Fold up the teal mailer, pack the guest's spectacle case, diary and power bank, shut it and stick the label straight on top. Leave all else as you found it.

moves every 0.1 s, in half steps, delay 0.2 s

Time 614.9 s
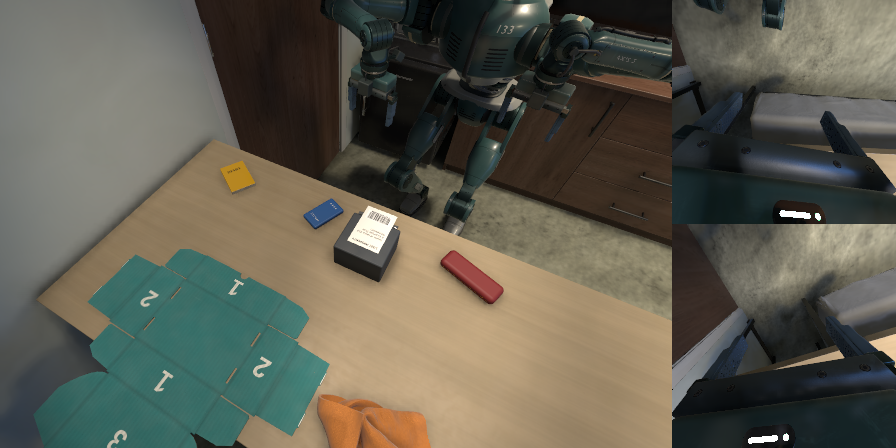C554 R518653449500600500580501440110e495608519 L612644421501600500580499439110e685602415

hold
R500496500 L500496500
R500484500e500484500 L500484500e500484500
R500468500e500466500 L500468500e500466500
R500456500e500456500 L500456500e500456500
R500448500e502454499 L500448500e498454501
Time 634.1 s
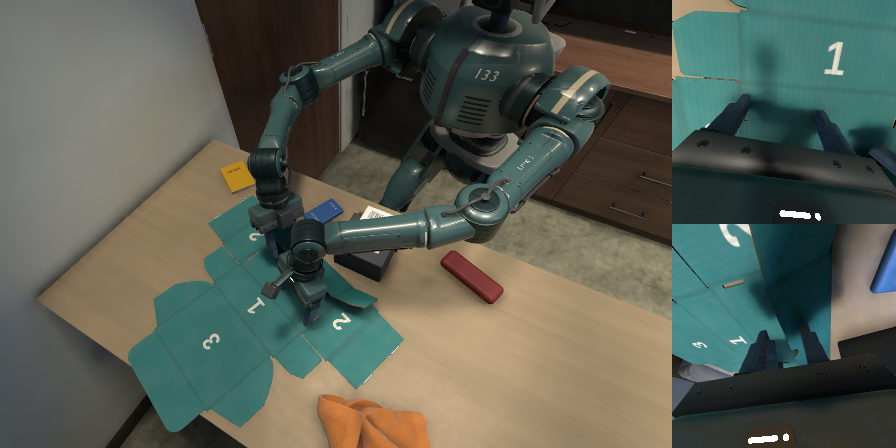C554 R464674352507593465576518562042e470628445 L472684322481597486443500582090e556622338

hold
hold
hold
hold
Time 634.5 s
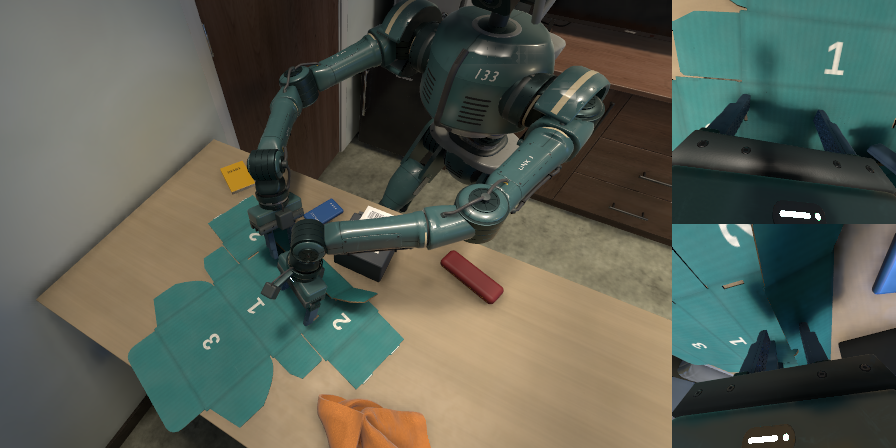C554 R464675352507593464576518562041e470629445 L472684322481597486443500582090e556622338

hold
R487516490497502506500
R487516490
hold
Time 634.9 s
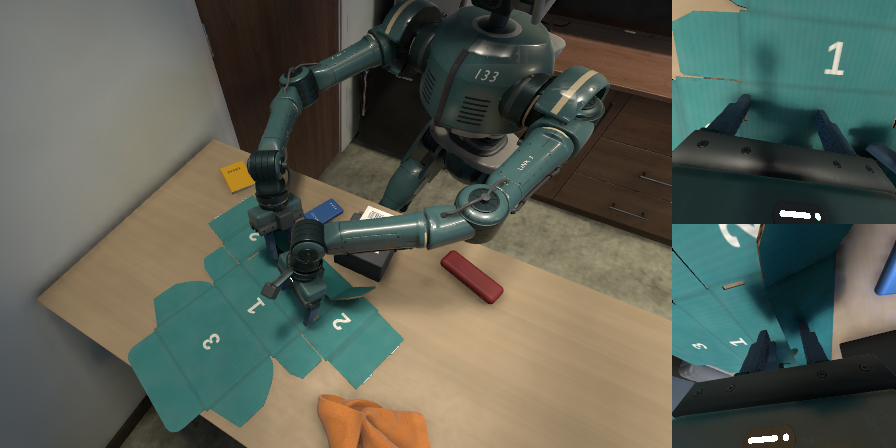C554 R464675352506593464576519562041e470629445 L472684322481597486443500582090e556622338

hold
R490504493
R496464501
R496424510497500503500
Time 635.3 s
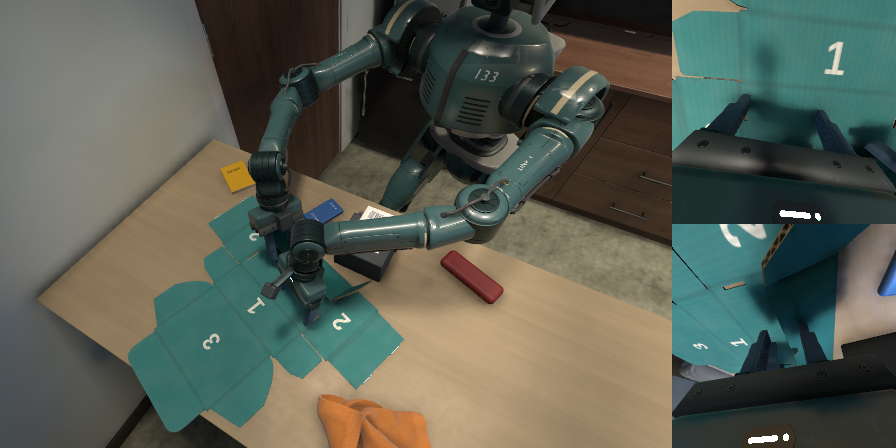C554 R464676351505593464576520562040e470629445 L472684322481597486443500582090e556622338

R480410517500492506510
R453424521501482513500
R422462521503456528497
R398500519505432545500 L514548509
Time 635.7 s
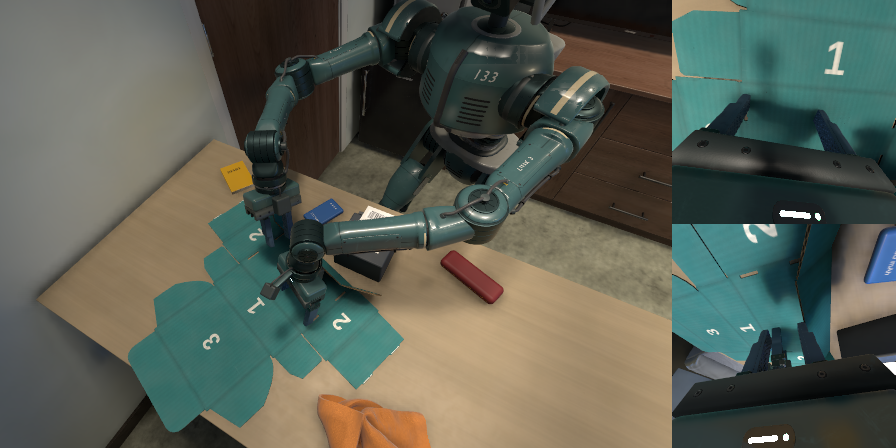C554 R460660354503593463573524564045e468621448 L472684322481597487443500582090e556622338

R388520518507424552500 L513528507
R390526517507422552500 L507506501504500496470
R402534507508422557500 L489492483493494510500
R424542494508422559500 L469482460482488524500
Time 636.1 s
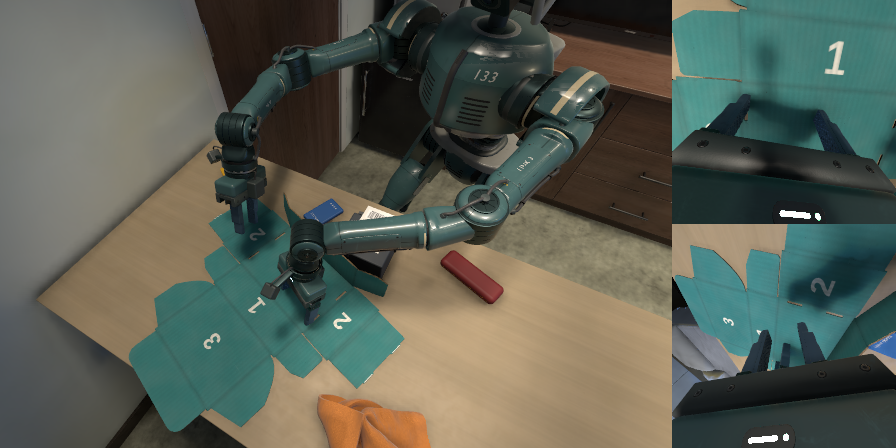C554 R439659359490593464523537590038e467618449 L473684323483598488443500582090e556622338

R445550481511424562500 L462478450476486532500
R455556474512430561500 L459486447476486532500
R469566474510444550500 L463500455477486528500
R480572480507460535500 L470514465482490521500
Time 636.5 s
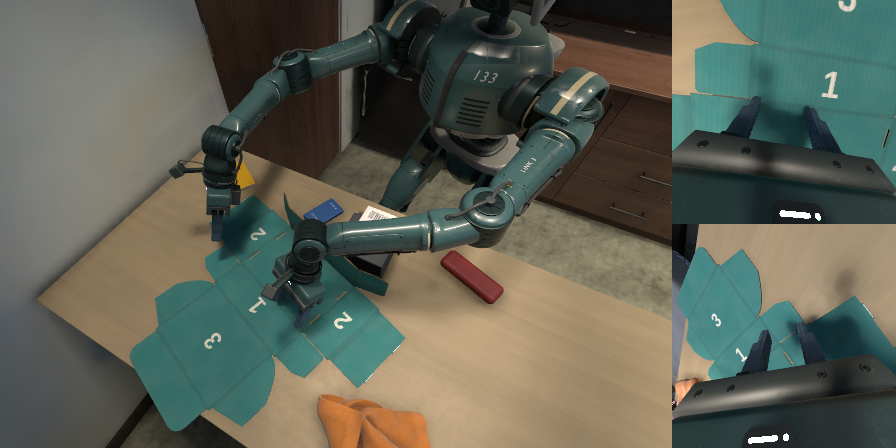C554 R423668357471587460456525586038e468622448 L467680314468591473436501577060e559621335

R490548487503478520500 L485532482490494513500
L497542497
R501502499 L503532503499500501500
hold
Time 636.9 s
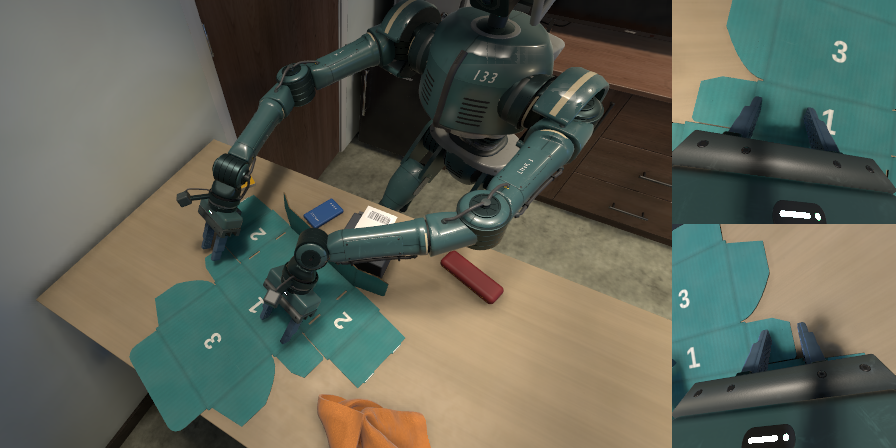C554 R419679354463582455432509572038e470627446 L462683308458582460431500573060e558624336

hold
hold
hold
hold
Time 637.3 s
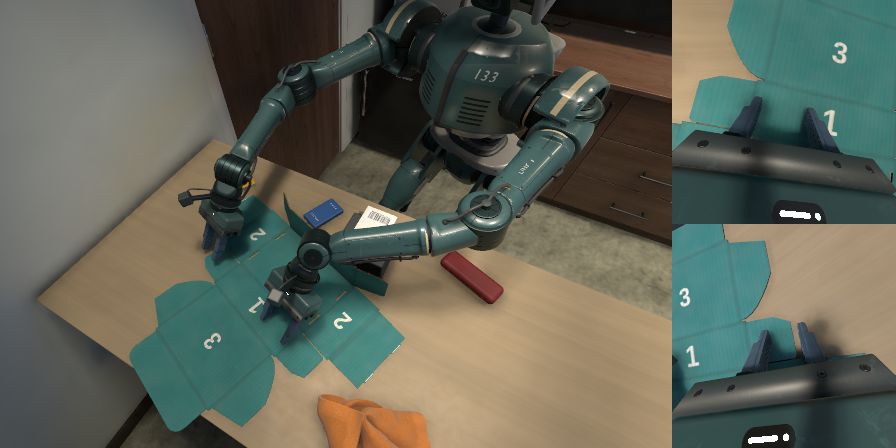C554 R419679354463581455432509573038e470627446 L462683308457580459431500573060e558624336

R497506497
R496508496
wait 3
R499522499 L506534506
R503536497 L508536506
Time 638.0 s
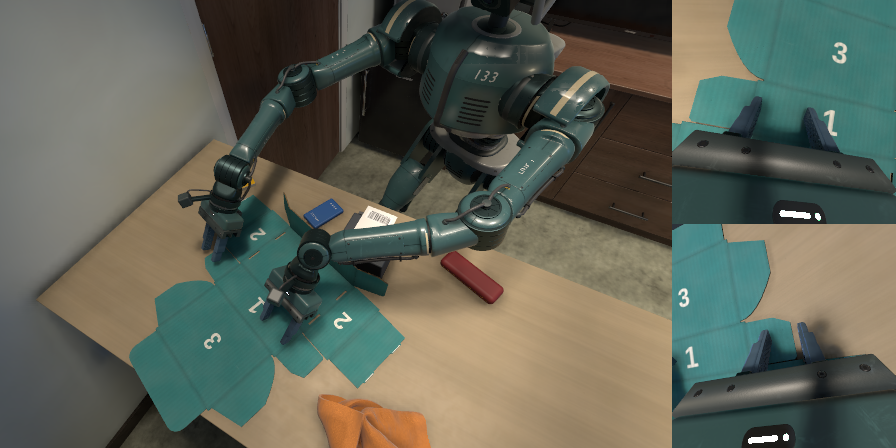C554 R419680354463582455432509573038e470627446 L462683308457580459431500573060e558624336

R513528487
R521524479
R523524477
hold
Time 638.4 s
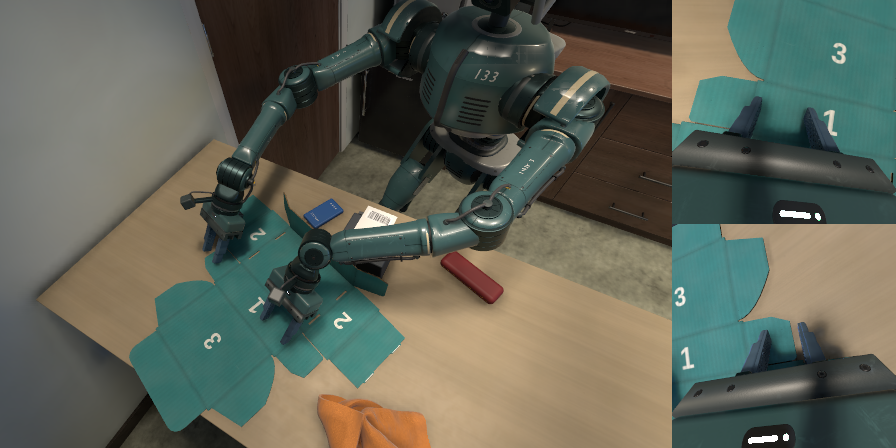C554 R419681353461581456432507573040e470628445 L462683308456579458431500573060e559624336

R517520483
R517514483
R518504482499496493507
R514494483 L508536506507500493500
